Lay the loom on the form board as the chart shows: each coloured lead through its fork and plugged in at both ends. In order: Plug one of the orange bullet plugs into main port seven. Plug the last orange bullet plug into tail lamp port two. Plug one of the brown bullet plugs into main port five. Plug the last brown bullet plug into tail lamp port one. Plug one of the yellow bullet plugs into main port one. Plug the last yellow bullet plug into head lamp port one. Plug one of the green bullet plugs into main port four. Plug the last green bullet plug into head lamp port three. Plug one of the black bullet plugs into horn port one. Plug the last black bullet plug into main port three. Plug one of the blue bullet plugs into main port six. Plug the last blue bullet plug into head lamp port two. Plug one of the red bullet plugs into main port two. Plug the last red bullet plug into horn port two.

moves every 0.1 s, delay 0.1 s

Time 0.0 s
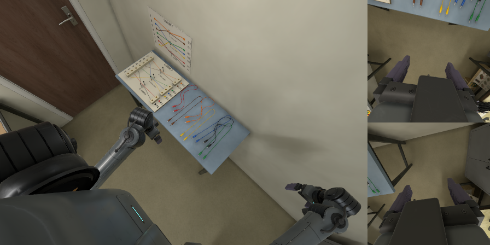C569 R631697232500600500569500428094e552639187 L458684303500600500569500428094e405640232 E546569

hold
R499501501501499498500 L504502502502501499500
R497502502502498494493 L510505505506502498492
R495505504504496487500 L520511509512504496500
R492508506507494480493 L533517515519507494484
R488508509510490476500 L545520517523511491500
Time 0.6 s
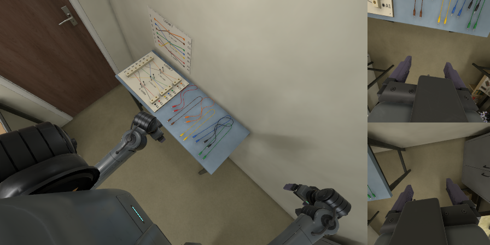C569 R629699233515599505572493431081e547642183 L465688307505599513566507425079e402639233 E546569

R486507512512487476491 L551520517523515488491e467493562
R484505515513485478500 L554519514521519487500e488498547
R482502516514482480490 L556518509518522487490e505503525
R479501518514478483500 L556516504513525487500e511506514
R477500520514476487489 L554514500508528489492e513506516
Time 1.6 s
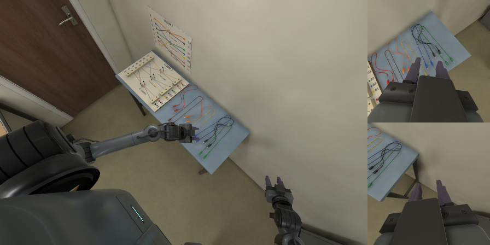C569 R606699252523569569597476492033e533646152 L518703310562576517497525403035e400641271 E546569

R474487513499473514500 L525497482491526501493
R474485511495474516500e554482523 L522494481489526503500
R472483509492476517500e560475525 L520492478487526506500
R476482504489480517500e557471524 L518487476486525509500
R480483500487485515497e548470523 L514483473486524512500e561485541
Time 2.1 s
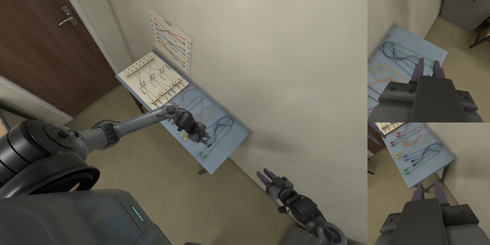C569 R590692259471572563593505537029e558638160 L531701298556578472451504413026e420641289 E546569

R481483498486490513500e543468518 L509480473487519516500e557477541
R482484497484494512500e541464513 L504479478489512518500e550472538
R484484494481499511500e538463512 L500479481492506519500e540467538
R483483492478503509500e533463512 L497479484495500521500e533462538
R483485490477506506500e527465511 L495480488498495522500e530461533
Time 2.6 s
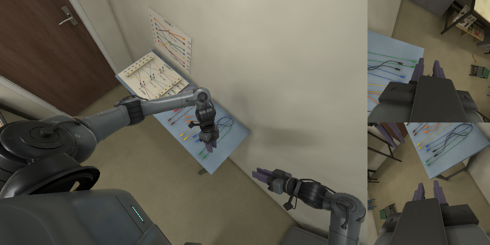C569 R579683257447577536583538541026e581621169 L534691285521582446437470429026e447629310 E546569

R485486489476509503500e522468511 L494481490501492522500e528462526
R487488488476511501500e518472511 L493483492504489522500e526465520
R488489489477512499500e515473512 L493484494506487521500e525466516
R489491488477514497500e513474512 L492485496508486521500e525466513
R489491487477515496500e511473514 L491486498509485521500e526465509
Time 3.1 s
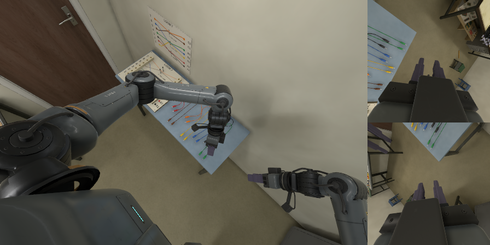C569 R571676251449586510586551503026e593604174 L530681281497588453468455417026e461610323 E546569

R490492486477515495500e510472518 L491487498510483520500e528464506
R490492487477516493500e508471521 L492487499512482520500e530463502
R490493486477517492500e506472525 L491488501513482521500e533463497
R490493486476517491500e503471529 L491488501514482521500e535463491
R491494486477516491500e500472531 L491489502514483520500e533466487
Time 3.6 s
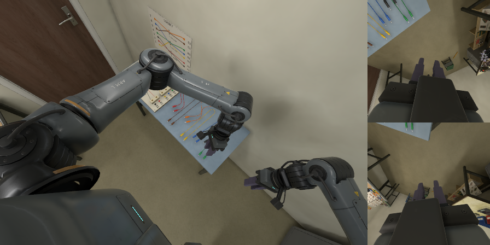C569 R566672243460590485585531457026e598589184 L525674280474591469514472405026e477590326 E546569

R491494486478515491500e497475531 L491489502514484519500e532469483
R493495488482512492500e495480527 L493492501512487515500e526476484
R496497493488508494500e496485520 L495494501508491510500e517485488
R498499496493505497500e497491511 L497497501504495506500e508493493
R499499499
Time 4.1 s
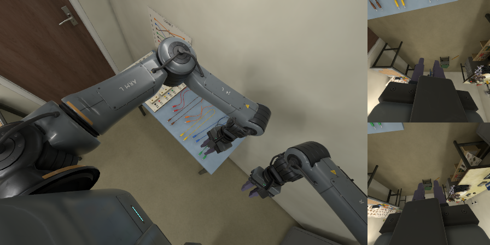C569 R562670237467587464575501433026e596576199 L521670281455587479541499409026e491575318 E546569

hold
hold
hold
R500502500 L500501500
R500506500e500505500 L500505500e500505500
R499511500e500511500 L500511500e500511500
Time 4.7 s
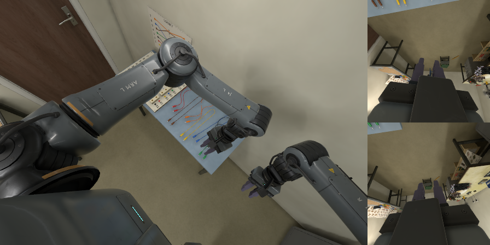C569 R562670237466587463574500433026e596576200 L521670281455587479542500409026e492575317 E546569

R499516500e500516499 L500517499e500516500
R500520500e500520499 L500521500e500520500
R500525500e500523500 L500524500e500523499
R500526500e499524500 L500525500e500524499
R500522499e500522500 L499523500e500522499
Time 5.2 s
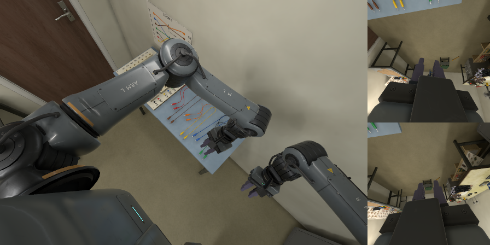C569 R562671238466587463574500433026e596575200 L521671281455587479542500409026e492574317 E546569

R500518500e500518499 L500519500e500518500
R501519500e500518500 L500519500e500518500
R500519500e500518500 L500518500e500518500
R500518500e500518500 L500517500e500518500
R500517500e500518500 L500517500e500518500
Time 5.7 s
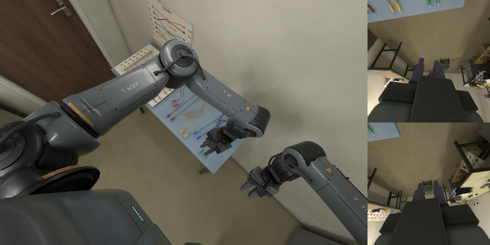C569 R562672237466587463574500433026e596576200 L521672281455587479542500409026e493575317 E546569

R500516500e501516499 L500516500e500516500
R500518500e501518499 L500518500e500518500
R500519500e500520499 L500520500e500520500
R500518500e500519500 L500519500e500519500
R500520500e500519500 L500519500e500519500
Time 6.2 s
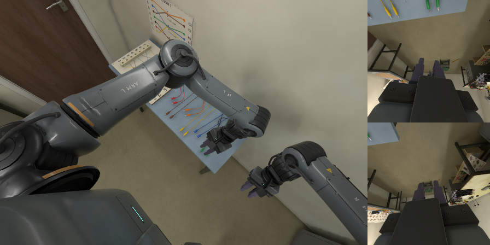C569 R562672237466587463574500433026e596576200 L521672281455587479542500409026e492575317 E546569

R500520500e500519500 L500519500e500520500
R500518500e500518500 L500518500e500519500
R500517500e500518500 L500518501e500518500
R500517500e500517500 L500517500e500517500
R500517500e500517500 L500517500e500517500
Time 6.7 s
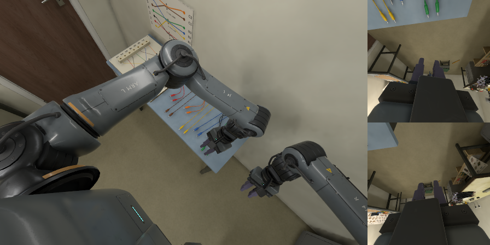C569 R562672237466587463574500433026e596576200 L521672281455587479542500409026e492575317 E546569

R500516500e501517499 L500516500e500516500
R500512500e501515498 L500512500e499514502
R500507500e501509499 L500507500e499509502
hold
hold
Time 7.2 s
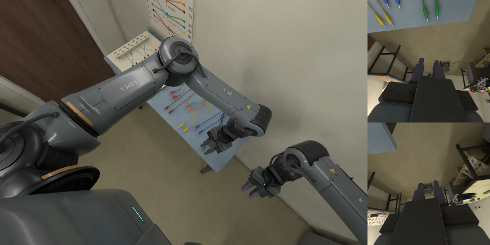C569 R562669237466587463574500433026e596575200 L521669281455587479542500409026e492574317 E546569

hold
hold
hold
E494500
E472500
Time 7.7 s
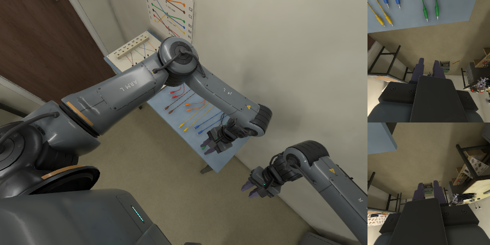C569 R562670237466587463574500433026e596575200 L521670281455587479542500409026e492574317 E546569

R500500500 E440500
E408500
E385500
E377500
E386500
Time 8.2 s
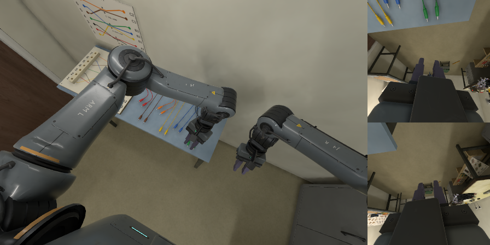C569 R555670263484587453595500468026e601575242 L500670287467587463575500433026e459574308 E522569

E410500
E445500
hold
hold
hold
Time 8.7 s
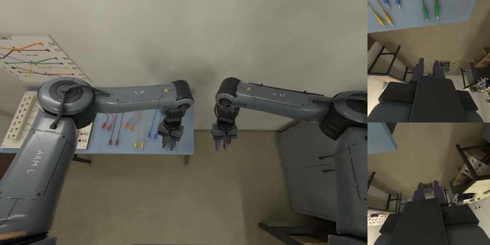C569 R540670282503587450600500505026e591575280 L480670284483587453594500466026e434574289 E501569

hold
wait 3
B502504498
B505512495
B509522492
B512530490
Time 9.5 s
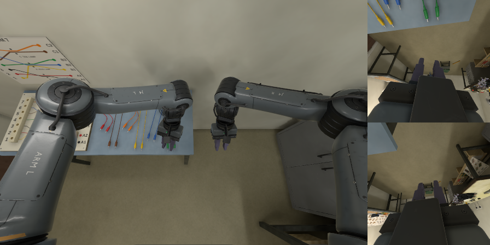C569 R540669282503587450600500506026e590575281 L480670284484587453594500467026e433574288 E500569

R498500501 B515537487
B518544484
B521550481
B523555480
B525558479
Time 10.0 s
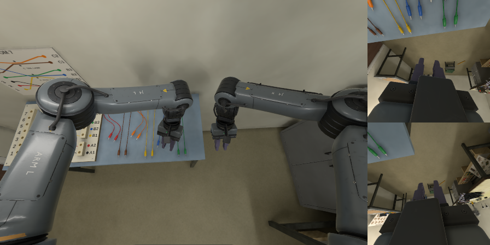C569 R539670283503587450600500506026e590575281 L479670284483587453594500467026e433574288 E500569

B526561477
B526562477
B526562477
B526561477
B525559478
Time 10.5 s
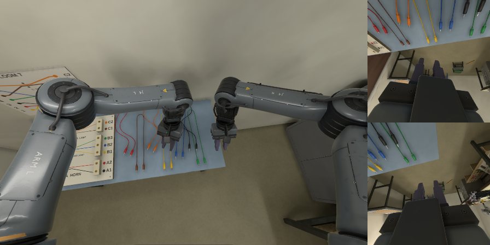C569 R539670283503587450600500506026e590575281 L479670284483587453594500467026e434574288 E500569

B523555480
B521550482
B518544483
B515538486
B512530489
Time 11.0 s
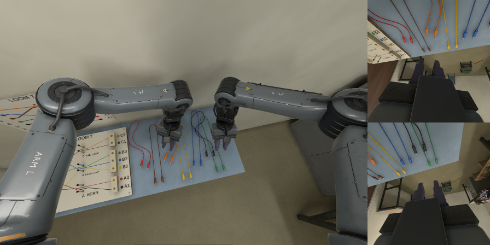C569 R539670283503587450600500507026e589575282 L479670284483587453594500467026e432574290 E500569

B509522492
B506514495
hold
hold
hold
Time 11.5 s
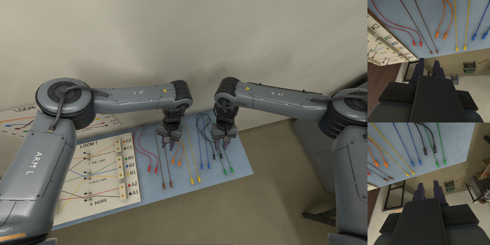C569 R539670283503587450600500507026e590575281 L479670284483587453594500467026e434574288 E500569

hold
hold
hold
hold
L501508500e506500501
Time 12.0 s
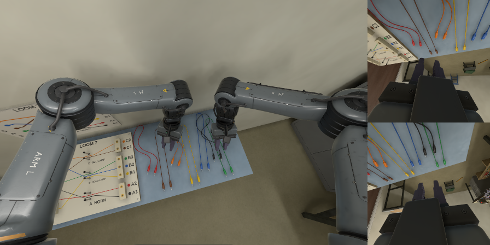C569 R539670283503587450600500507026e590575281 L479670284483587453594500467026e433574288 E500569

L503518500e512499500
L506527500500499500500e517504499
L507533500e518513497
L507537500500499500500e519520495
L507538500
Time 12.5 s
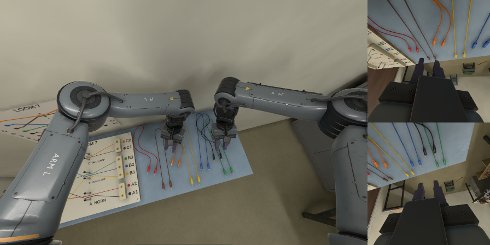C569 R539670283503587450600500507026e590575281 L481681284484586453595500468026e441577288 E500569

L507537500501499500500
L506535500501498500500
L504527500
L503518500
L502509501
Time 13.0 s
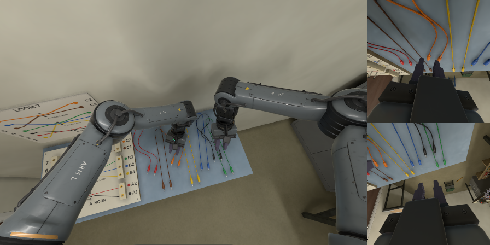C569 R539670283503587450600500507026e590575281 L485700284485586452595500470026e451590283 E500569

hold
hold
hold
L497505491
L495511483
L493516479500499499500
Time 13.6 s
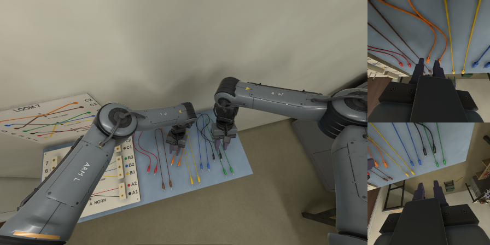C569 R539670283503587450600500507026e590575281 L485703282485587453595500470026e451593282 E500569

L494517480
L496514486
L499510494
L500505499
hold
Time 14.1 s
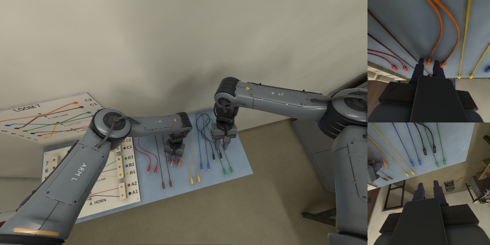C569 R539670283503587450600500506026e590575281 L482710274486587452596499471026e446598281 E500569

L499501500500500500474
hold
hold
hold
hold
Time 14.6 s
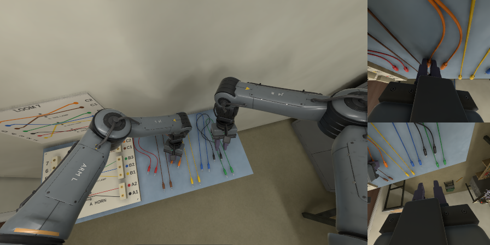C569 R539670283503587450600500507026e590575281 L482711274486587453596500471011e446598281 E500569

hold
hold
hold
R491506499500502500500e493500503 L500491500
R480514499500505500500e484501506 L498480500
R468521499500508500500e476504508 L485472502
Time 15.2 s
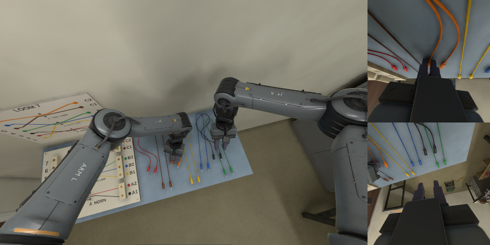C569 R538671282503587450600500505026e589575282 L482709274486587452596499471010e445597282 E500569

R460526499500510500500e471512507 L472470503
R456529498500511500500e470521504 L462474503
R456530498500511501500e471527501 L458480504
R457530498501510501500e473531497 L457483504
R457529498501510500500 L456484504
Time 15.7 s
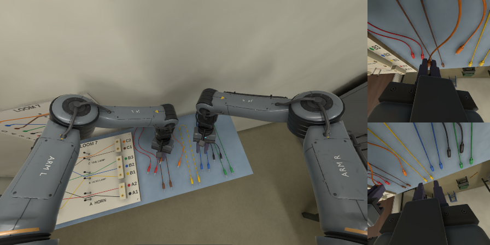C569 R517685282494586450599500487026e574584284 L467695276486587453596500471010e427586286 E500569

R458529498500510500500 L456484504
R462528499501509500500 L458485504
R473522499501506500500 L468488503
R484515499 L480492502
R494508500 L491496501
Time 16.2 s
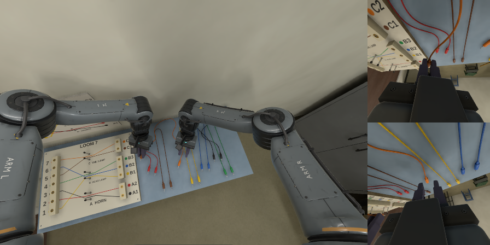C569 R496700281486586452596499471026e557598281 L445687278486587453596499471010e408577283 E500569

hold
hold
hold
R498505491
R496512483e505516492
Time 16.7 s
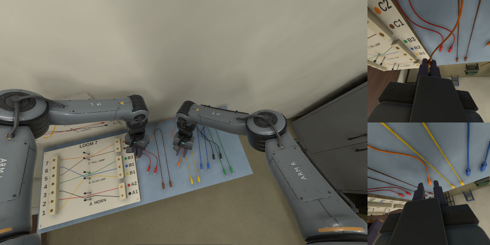C569 R494702281486587452596500471026e555599280 L442686278486587452596500471010e406576283 E500569

R495516478e504522489
R495517479500500501500e502517491
R497514487
R499510495
R500506499
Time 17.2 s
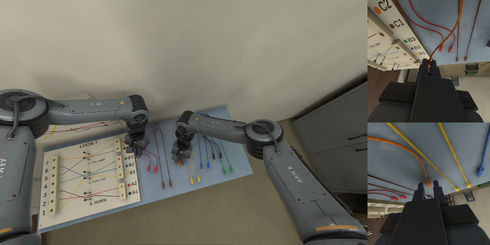C569 R492710272485587452596501471026e555607276 L442686278486587452596500471010e406576283 E500569

R500502500
hold
R500501500500500500474
hold
hold
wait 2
